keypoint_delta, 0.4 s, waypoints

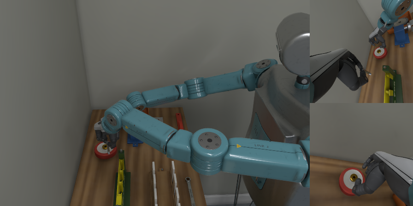R -210 793 947, -17 94 -28, -91 -5 40, 24, tips 16 20 107, 17 73 107, 7 43 74. L -170 669 761, 0 100 0, 73 0 -68, 2, tips 18 -34 106, 18 -58 107, 7 -45 63. Base. Camera 1745, 0 54 84, 100 0 0

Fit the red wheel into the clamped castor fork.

R543529528429458445441462478t500500500i500500500m500500500 L500500500497500503503500497t501496498i501506497m500500500 B500500500
